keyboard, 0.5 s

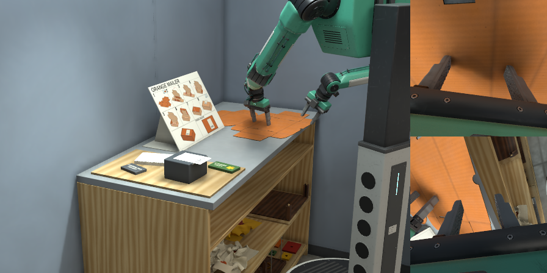R 476 661 2409, -38 86 33, 64 50 -58, 50. L 273 713 2540, 20 96 18, -68 0 74, 84. Base. Camera 730, 0 30 95, 100 0 0

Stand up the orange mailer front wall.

R> d8 w13 q3
